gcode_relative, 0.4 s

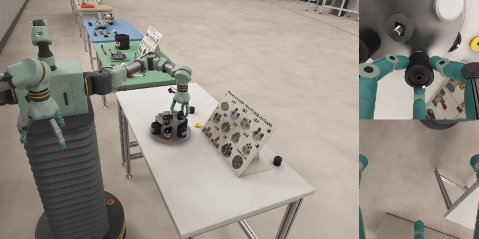R 383 -9 321, 0 0 -100, 0 100 0, 142, tips 0 -82 147, 71 41 147, -71 41 147. L 96 618 141, 0 0 -100, -81 59 0, 32, tips 0 24 146, 21 -12 146, -21 -12 146. Base. Camera 1244 104 866, -78 35 -52, 38 92 5

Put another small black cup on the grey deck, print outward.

T2 G91 G1 X-0.6 Y0.0 Z-6.9 A0.0 B0.0 C0.0 S35.3
T2 M100 (thumb) 0.0 17.6 6.4
T2 M100 (index) 22.6 -12.7 10.5
T2 M100 (middle) -22.6 -12.7 10.4
